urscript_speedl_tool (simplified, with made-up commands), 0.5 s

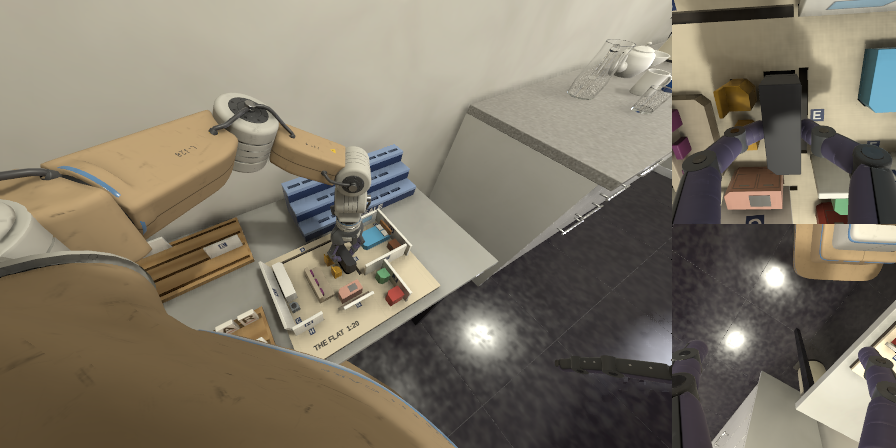R 391 381 11, 0 100 0, -88 0 48, 126, tips 0 -74 146, 0 74 147. L 26 597 353, -2 100 -2, 88 2 48, 23, tips 0 19 145, 0 -21 146. Base. Head 29 52. Camera 661, 0 79 62, 100 0 0

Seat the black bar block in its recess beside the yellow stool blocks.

right: speedl(in_tool([0.000, 0.000, 0.000, 0.00, 0.00, 0.00]), a=5)
right: rq_move(0)
right: set_thumb([0.000, 0.000, 0.000])
right: set_index([0.000, 0.000, 0.000])
left: speedl(in_tool([0.003, -0.002, 0.003, 0.00, 0.00, 0.00]), a=5)
left: rq_move(238)
left: set_thumb([0.000, 0.000, 0.000])
left: set_index([0.000, 0.000, 0.000])
set_base([0.000, 0.000, 0.000])
set_head([0.00, 0.00])
